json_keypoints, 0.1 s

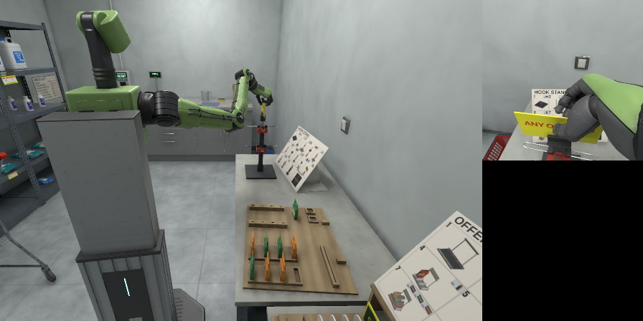R 547 -652 1304, 50 -17 -85, -29 -96 3, 17, tips 15 30 124, 24 63 125, 6 62 125, -10 41 65. Base. Camera -816 -297 1579, 90 -15 -42, -16 -99 1
{"arm": {"points": [487.7, -631.1, 1405.5, 552.7, -634.2, 1303.0, 541.9, -670.0, 1304.1], "thumb": [15.2, 30.3, 124.3], "index": [24.1, 62.8, 125.3], "middle": [6.1, 62.5, 125.4], "ring": [-9.8, 41.1, 64.6]}, "base": [0.0, 0.0, 0.000]}

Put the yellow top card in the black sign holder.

{"arm": {"points": [485.2, -630.7, 1410.4, 550.0, -633.9, 1307.6, 539.2, -669.7, 1308.8], "thumb": [15.1, 30.0, 124.3], "index": [24.4, 63.4, 125.3], "middle": [6.2, 62.6, 125.4], "ring": [-9.8, 40.4, 65.9]}}
